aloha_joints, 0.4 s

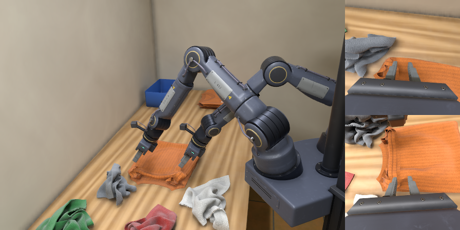R joints -66 85 -8 66 -25 16 32, 372 382 75, 33 44 -84, 80 -60 0, 29. L joints 9 52 -40 93 -22 0 47, 497 551 75, 33 44 -84, 80 -59 0, 29. Torso joints 571. Base. Camera -675 774 809, 86 -29 -41, -35 -94 -5
[0.163, 0.901, -0.694, 1.628, -0.380, -0.005, 0.821, 0.27, -1.145, 1.481, -0.138, 1.157, -0.436, 0.272, 0.563, 0.26, 0.571, 0.000, 0.000, 0.000]

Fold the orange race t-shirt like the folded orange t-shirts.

[0.158, 0.886, -0.695, 1.631, -0.381, 0.007, 0.817, 0.27, -1.144, 1.470, -0.134, 1.160, -0.436, 0.281, 0.558, 0.26, 0.571, 0.000, 0.000, 0.000]
